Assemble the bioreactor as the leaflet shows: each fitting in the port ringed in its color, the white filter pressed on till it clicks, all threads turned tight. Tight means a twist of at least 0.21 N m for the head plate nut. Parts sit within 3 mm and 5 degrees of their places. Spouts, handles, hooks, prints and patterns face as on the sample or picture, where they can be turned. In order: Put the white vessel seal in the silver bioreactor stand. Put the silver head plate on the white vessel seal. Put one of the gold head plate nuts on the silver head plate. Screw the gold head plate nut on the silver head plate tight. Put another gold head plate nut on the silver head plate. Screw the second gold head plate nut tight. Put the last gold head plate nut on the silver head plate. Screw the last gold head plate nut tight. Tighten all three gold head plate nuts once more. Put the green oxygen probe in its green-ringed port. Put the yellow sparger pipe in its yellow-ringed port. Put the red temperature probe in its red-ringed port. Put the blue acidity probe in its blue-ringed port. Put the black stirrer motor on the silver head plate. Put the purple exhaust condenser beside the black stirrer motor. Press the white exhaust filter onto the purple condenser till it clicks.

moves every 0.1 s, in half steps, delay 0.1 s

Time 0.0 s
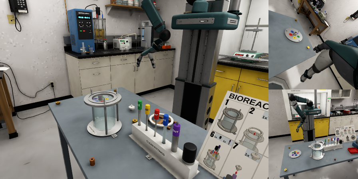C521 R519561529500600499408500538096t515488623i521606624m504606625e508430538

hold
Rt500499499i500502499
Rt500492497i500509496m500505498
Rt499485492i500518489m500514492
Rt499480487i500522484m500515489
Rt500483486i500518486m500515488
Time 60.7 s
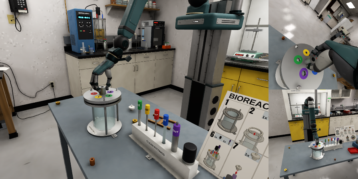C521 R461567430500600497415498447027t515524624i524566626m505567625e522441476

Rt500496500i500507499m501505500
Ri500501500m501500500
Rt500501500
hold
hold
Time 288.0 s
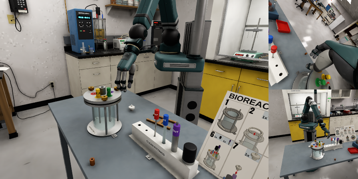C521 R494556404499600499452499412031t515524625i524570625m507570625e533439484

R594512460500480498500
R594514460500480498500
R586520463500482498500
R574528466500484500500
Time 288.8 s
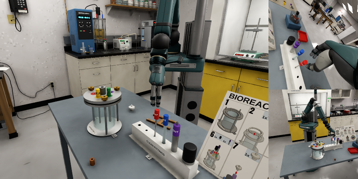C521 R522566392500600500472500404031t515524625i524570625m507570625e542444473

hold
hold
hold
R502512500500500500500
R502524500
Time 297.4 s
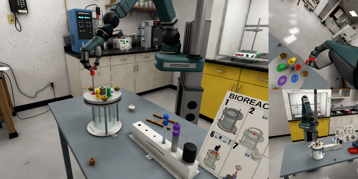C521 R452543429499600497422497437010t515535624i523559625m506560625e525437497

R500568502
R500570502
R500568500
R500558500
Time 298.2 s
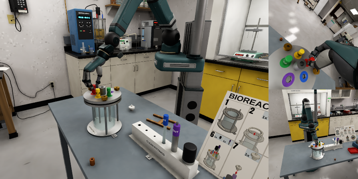C521 R452565429500600497422497438010t515535624i523559625m506560625e514446488

R502514502
hold
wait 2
R502508502t500509497i499496499m500495498
R502506502t500499500i500499500m500499500
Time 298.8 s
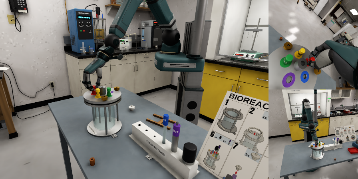C521 R451566429499600496422497438010t516535624i523559625m506560625e514446488

Rt500498500i500502500m500502500
Rt500496500i500504500m500504500
Rt500494500i500506500m500506500
R500498500i500506500m500505500
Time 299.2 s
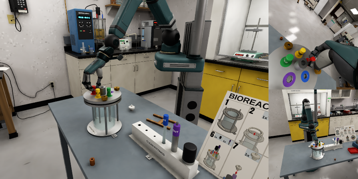C521 R452567429500600497422498438015t516532624i524561625m506563625e514446488

R500498500t500497500i500504500m500502500
Ri500501500
R500496500t500496500i500503500m500502500
R500480500
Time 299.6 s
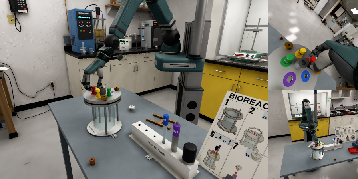C521 R452566430500600497422498438024t515527624i524567625m506567625e514446488

R504464498
R521450487500496500500
R543444474500492498500
R564458462498490498500
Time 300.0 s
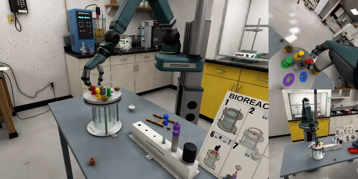C521 R453559428500600497423498437030t515524624i524569625m506569625e518443491

R579480454498486498500
R584496447498484496500
R586504445498484496500
R586508447498484496500
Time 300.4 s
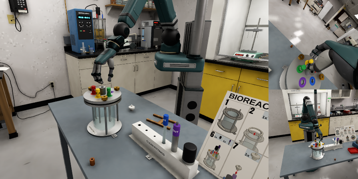C521 R469554419502600495429498429030t515524624i524569625m506570625e527439490

R586508447498484496500
R586508447498484496500
R588510445499484496500
R588510445499484496500
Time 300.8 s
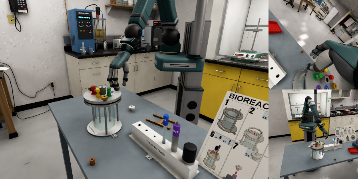C521 R487555408504600494438498421030t515524624i524569625m506570625e532439486

R588508446498484496500
R588508446498484496500
R588508446498486496500
R588510446499486496500
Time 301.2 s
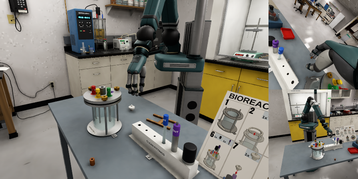C521 R508558395508599494450499414030t515524624i524569625m506570625e539441479

R586510447499486496500
R581516451498486496500
R571524457498488496500
R549532472500492498500
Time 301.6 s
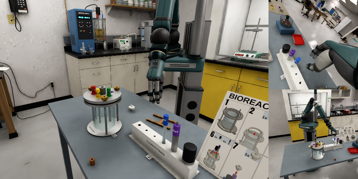C521 R524560385511599495458500409031t515524624i524569625m506570625e542444473

R525530487
R510518497
hold
hold
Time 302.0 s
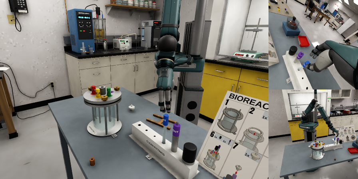C521 R530566381512599495462500408031t515524624i524569625m506570625e544448468

hold
hold
R498512500
R496524501
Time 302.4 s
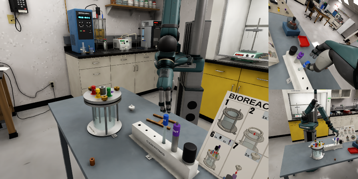C521 R530566381512599495461500408031t515524624i524569625m506570625e544448468

R496532499
R498534498
R498528500
R500522502
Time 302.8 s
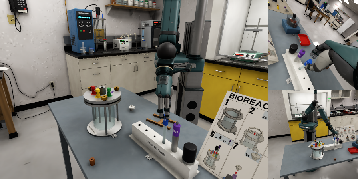C521 R530573381512599495461500408031t515524624i524569625m506570625e543451465

R500512502
hold
hold
R500500500
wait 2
Rt500506500i500495500m500495500
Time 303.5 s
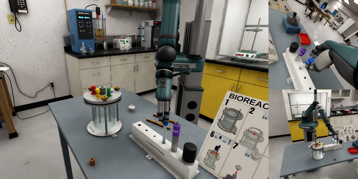C521 R530575381512599495461500408031t515524624i524569625m506570625e543453463

hold
Ri500495500m500495500
Rt500505500i500495500m500495500
Ri500495500m500495500
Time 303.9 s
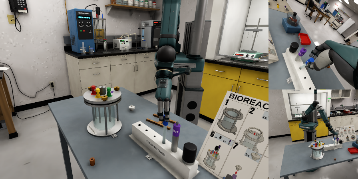C521 R530575381512599495461500408020t515529624i524564625m506564625e543453463

Rt500504500i500495500m500495500
Rt500504500i500495500m500494500
Rt499500500i500495500m500500499
Rt500505498i500498499m500498498
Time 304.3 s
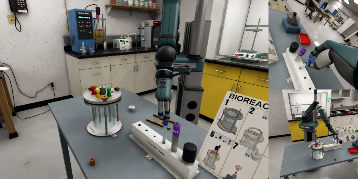C521 R530575381512599495461500408013t516531625i524559626m506560626e543453463

Rt501512496i499497498m500496497
Rt502516495i499496498m500493498
Ri499494498m500493498
Rt501513496
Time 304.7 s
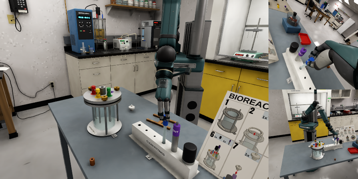C521 R530575381512599495461500408011t516533624i524559625m506560625e543453463

Rt501513496m500493497
Rt501514496
hold
Ri498493498
R500496502t501515495m499492497
R500478502i498493497
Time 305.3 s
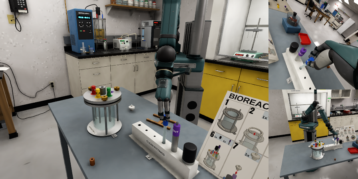C521 R530575381512599495461500408011t516533624i524559625m507560625e543453463

R500456500
R500434500
R498418502
R480414517500506500500
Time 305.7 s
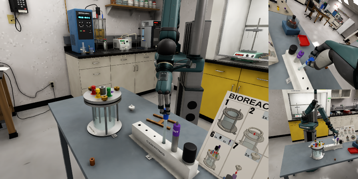C521 R529564381512599495461500408010t516533624i524559625m506559625e544446470

R460418533500510500500
R444428549500514500500
R433440557500516500500
R427446560500518500500
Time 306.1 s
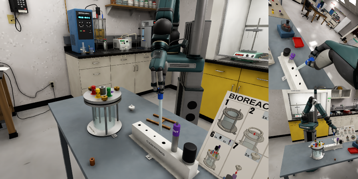C521 R522549387512599493455499411010t516534624i524559625m506559625e544439481

R425446560500518500500
R425446562500518500500
R425446562500518500500
R423446562502520500500
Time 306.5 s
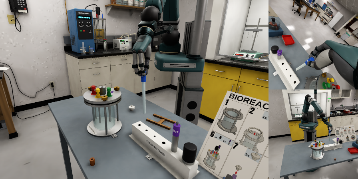C521 R507537400511599491443499418010t516534624i524559625m506559625e543432494

R421446562502520500500
R421446562500520502500
R423446562500520502500
R423448562500522500500
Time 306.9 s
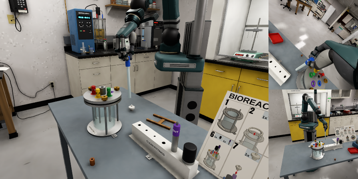C521 R491525413509599490431499427010t516534624i524559625m506559625e544429505

R421448564500522500500
R420452567500522502500
R418462567500522502500
R416484567502522502500
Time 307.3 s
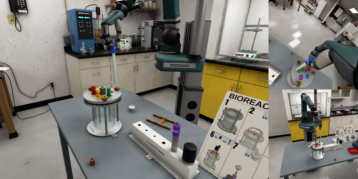C521 R475514426507599488420499440010t516534624i524559625m506559625e546427513

R421510564502520500500
R445544545500514500500
R469568526500508502500
R485566512
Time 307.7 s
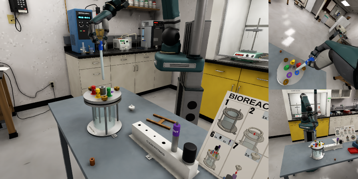C521 R460516438506599487412499452010t516534624i524559625m506559625e543428513

R495548505
R501526504
hold
R500500500
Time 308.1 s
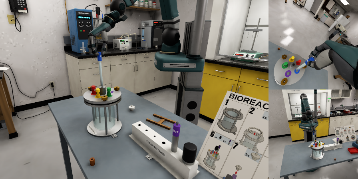C521 R458527440505599488412498453010t516534624i524559625m506559625e538429510

hold
hold
hold
R500500500502498502500
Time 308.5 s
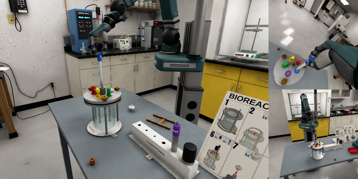C521 R458527440505599487412498453010t516534624i524559625m506559625e538429510

R500502500504494501500
R500502498504492503500
R500502498504492503500
R500502498504494503500
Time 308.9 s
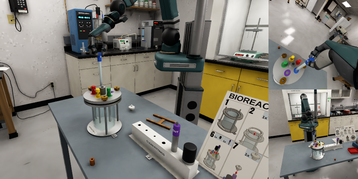C521 R458527440503600491415498448010t516534624i524559625m506559625e538429509

R500502498502494502500
hold
hold
R500500502500500500500
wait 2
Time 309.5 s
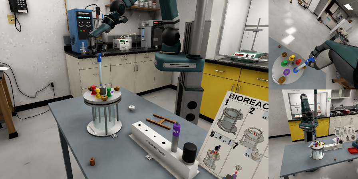C521 R458528439503600492416498446010t516534624i524559625m506559625e537429509

hold
R500506502t501517494m500491496
R500512502i499492498
R498514502
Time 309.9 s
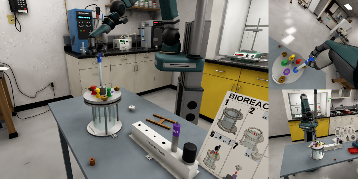C521 R458529440503600492416498446010t516534624i524559625m506559625e537430509

R500516502i498492497
R500522502
R500530500
R502542500
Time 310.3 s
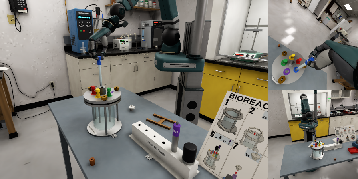C521 R458532440502600492416498446010t516534624i523559625m506559625e536430508

R502552500
R502556502
R502556502
R502558502502498500500
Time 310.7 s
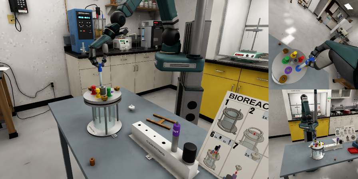C521 R458541440502600492416498446010t516534624i523559625m506559625e532432504

R500562500
R500564500
R502564502
R502562502
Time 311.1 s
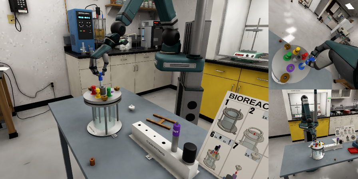C521 R458553440502600493416498445010t516534624i523559625m506559625e526435500

R502562502
R500552500
R500542500
R502534502
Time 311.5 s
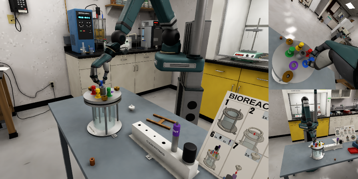C521 R458563439502600493416498445010t516534624i523559625m506559625e520440495

R502528502
R500520502
hold
hold
hold
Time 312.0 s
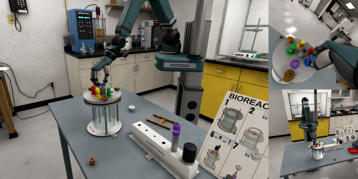C521 R458566440502600493416497445010t516534624i523558625m506559625e518442493

hold
R500508502t500509497i499496499m500496498
R500506502t500499500i500499500m500499500
R500504502t500498500i500502500m500502500
Rt500496500i500504500m500504500
Rt500496500i500506500m500507500
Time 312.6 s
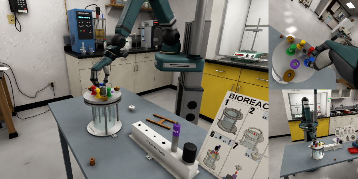C521 R458566440502600493416498445014t516531624i524560625m506560625e518442493

Rt499496500i500506500m500506500
Ri500504500
Ri500501500m500501500
R500498500
R500482500
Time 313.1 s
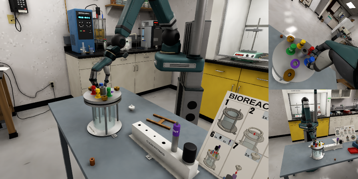C521 R458566440502600493416498445024t515527624i524566625m506567625e518442493

R500462500
R500436498
R497420492502496500500
R487428475506490501500
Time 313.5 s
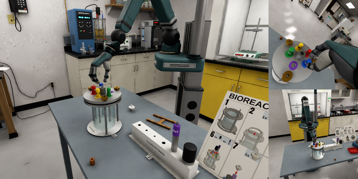C521 R458558440502600493416498445024t515527624i524566625m506567625e522438497

R479444458508484503500
R479466458508484503500
R486482470506488503500
R494492485
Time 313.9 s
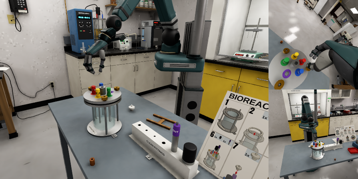C521 R454545432501600499423500436024t515527624i524566625m506567625e525436497

hold
hold
R500500500
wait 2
R502480500t500488500i500513500m500512500
